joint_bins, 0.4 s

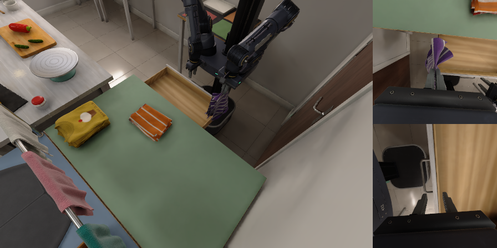R joints -25 37 4 128 -40 32 -24, 315 -62 844, 0 0 -100, 100 -1 0, 39. L joints -9 19 -8 86 -18 76 6, 473 262 1052, 0 -1 -100, -1 -100 1, 3. Torso joints 496. Base. Camera 1110 486 1747, -43 -29 -86, -65 75 7

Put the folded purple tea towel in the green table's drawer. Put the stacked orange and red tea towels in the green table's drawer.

153 102 137 109 140 156 86 104 128 128 128 128 128 128 128 5 128 128 128 128
